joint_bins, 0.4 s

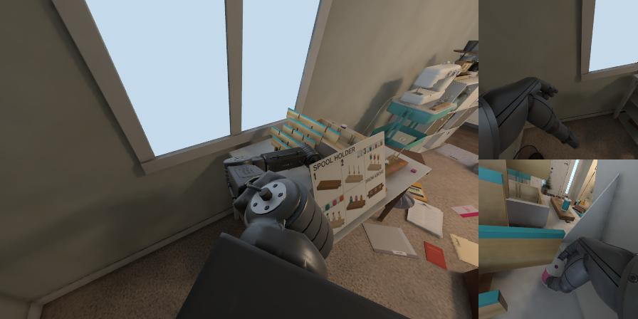R joints 50 37 120 91 -58 -45 32, -29 -732 46, 11 -35 -93, -95 -30 1, 18, tips 13 18 104, 13 60 105, 5 37 58, -8 34 52, -17 33 47. L joints 79 34 -51 106 81 -78 53, 499 23 372, -20 -46 -87, -92 40 0, 81, tips 13 10 103, 18 -89 104, 3 -90 105, -11 -90 102, -24 -88 86. Torso joints 690. Base. Head -66 41. Camera 85 -76 609, 31 -69 -66, -91 -41 0

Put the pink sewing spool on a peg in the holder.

130 119 126 149 133 124 117 9 128 128 128 128 127 128 128 128 125 128 128 126 128 128 126 128 128 128 128 128 128 128 255 128 128 128 128 128 128 128 128 128 128 128 128 128 128 128 128 128 128 128 128 128
